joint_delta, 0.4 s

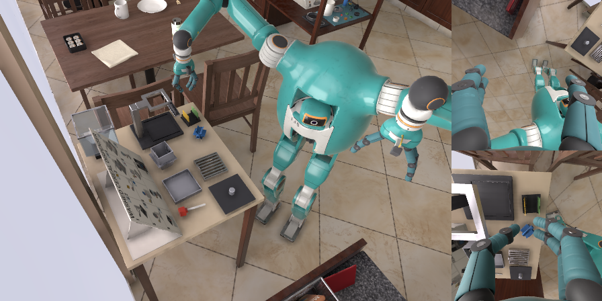R joints 98 130 -96 121 -77 78 27, 256 -523 208, 0 -1 -100, -95 33 0, 22, tips 0 -20 146, 12 19 147, -12 19 147. L joints 131 81 -78 94 -57 115 -38, 392 283 482, 0 0 -100, 6 -100 0, 126, tips 0 75 145, 12 -74 147, -12 -74 147. Torso joints 470. Base. Camera 1077 233 1167, -53 -34 -78, -58 81 4

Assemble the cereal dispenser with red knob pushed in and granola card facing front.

R462460371518419346537501t500500500i500500500m500500500 L496498498499499498498500 T501 B500500500
